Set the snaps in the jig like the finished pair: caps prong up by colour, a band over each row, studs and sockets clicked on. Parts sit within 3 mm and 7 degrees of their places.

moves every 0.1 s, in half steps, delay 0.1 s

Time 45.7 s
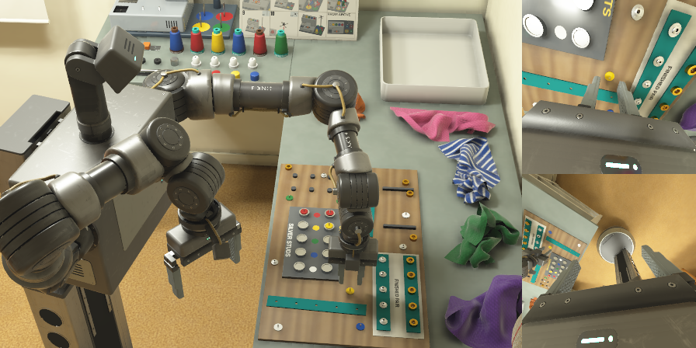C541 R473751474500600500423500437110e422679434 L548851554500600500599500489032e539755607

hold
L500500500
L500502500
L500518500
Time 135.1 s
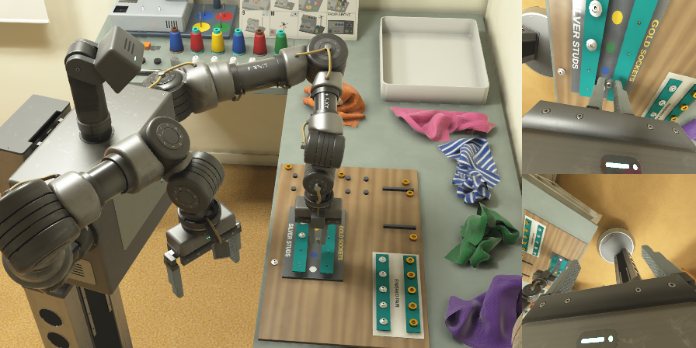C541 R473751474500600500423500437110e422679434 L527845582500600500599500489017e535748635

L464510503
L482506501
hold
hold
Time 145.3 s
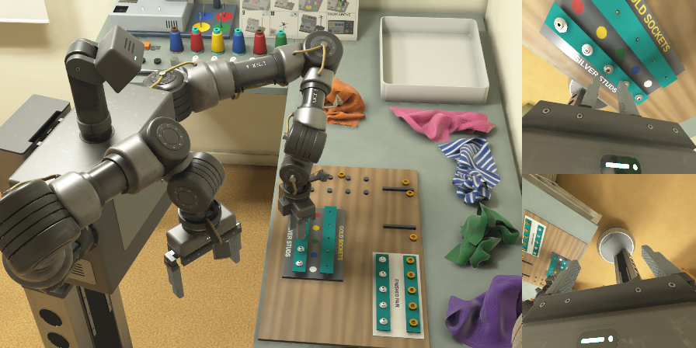C541 R474751474500600500423500437110e422679434 L517848595500600500545499411031e532751645

L495500612500460500500
L495500614502460500500
L497500614502462500500
L497500614500462500500
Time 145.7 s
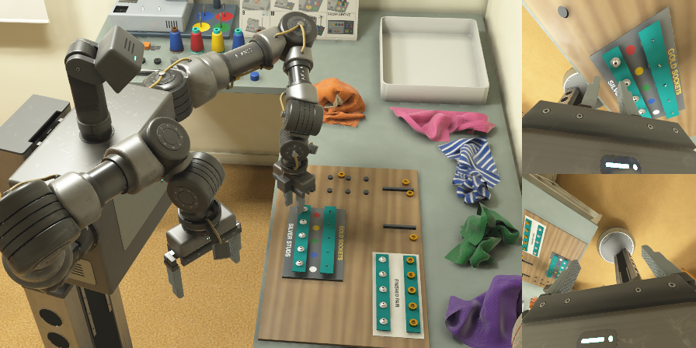C541 R473751474500600500423500437110e422679434 L516848618500600500568500426031e518752670

L495500614500460500500
L495500614500460500500
L495500612502462500500
L495500612502462500500e390520559
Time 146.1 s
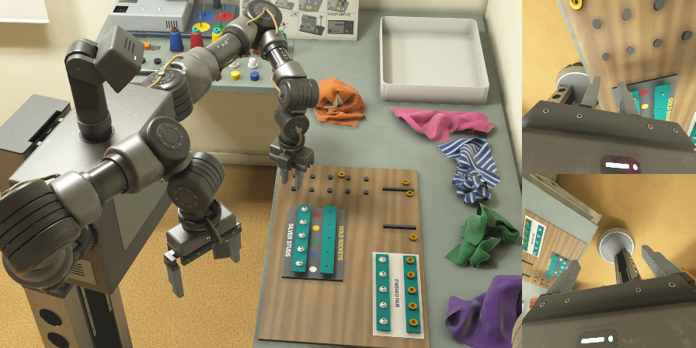C541 R473751474500600500423500437110e422679434 L515848640500600499585500447031e496754690

L497502612500460500500e395520549
L495506604500460500500e409518535
L495510590500462500500
L496516566502466500500
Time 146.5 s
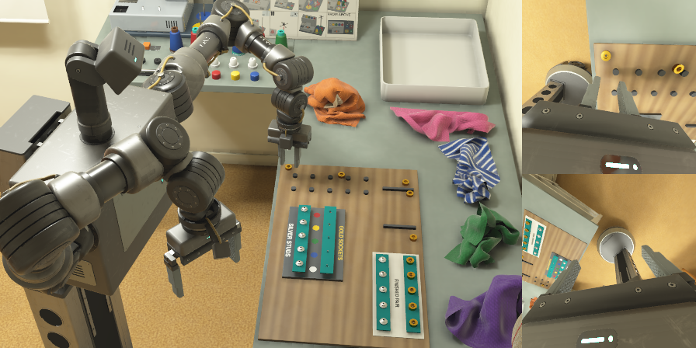C541 R473751474500600500423500437110e422680435 L514848662500600499596500472031e475758700

L499518540502472500500
L501516518502482500500
hold
hold
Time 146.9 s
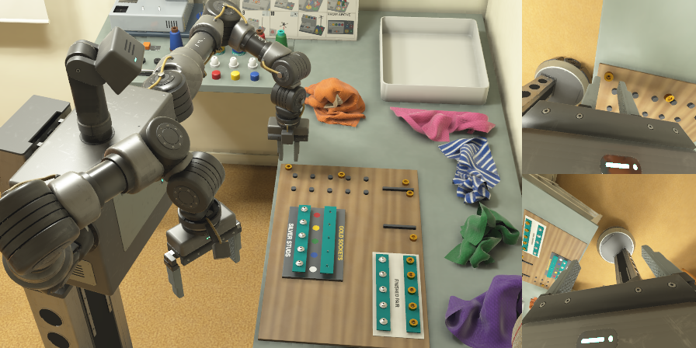C541 R474751474500600500423500437110e422680435 L514852669500600500599500489031e470759702

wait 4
L500500498
hold
hold
hold
L498516498
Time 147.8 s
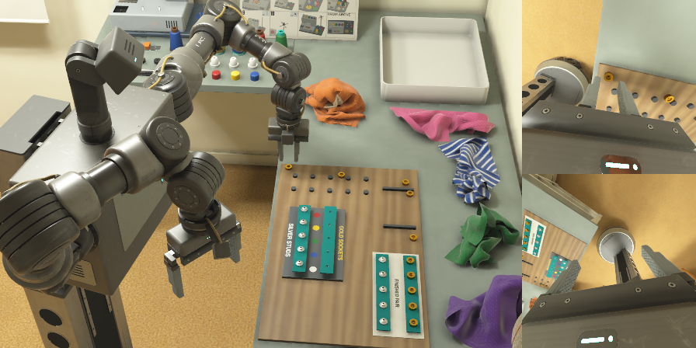C541 R473751474500600500423500437110e422680435 L514852669500600500599500489031e470759702

L498532498
L498538500
L500530500
L500520500
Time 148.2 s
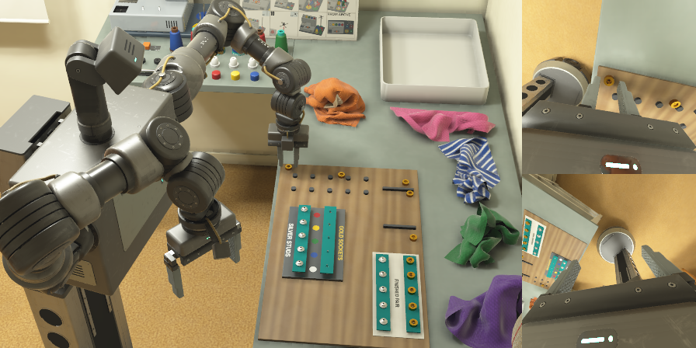C541 R474751474500600500423500437110e422680435 L514858669500600500599500489031e472759701

L500510500
L500504500
hold
hold
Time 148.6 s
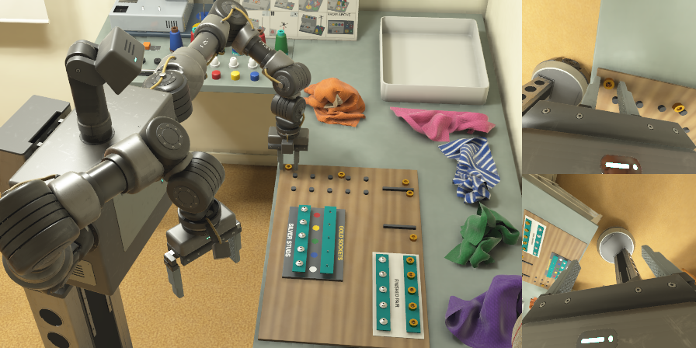C541 R473751474500600500423500437110e422680435 L514860669500600500599500489031e473758701

L500500500500500500483
hold
hold
hold
hold
